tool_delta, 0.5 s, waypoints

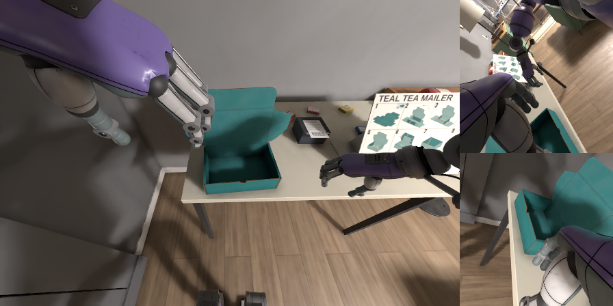R 295 377 196, 0 100 0, -87 0 50, 50, tips 15 14 124, 21 79 125, 4 79 125, -12 80 122. L -83 123 129, -3 98 20, -100 -2 -4, 70, tips 15 -4 124, 21 -89 125, 4 -89 125, -12 -90 122. Base. Head 0 50. Camera 519, 0 77 64, 100 0 0

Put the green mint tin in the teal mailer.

R499499500500500500501t500500500m500500500 L499499500500500500501t500500500i500499500m500500500r500500500 B536467447
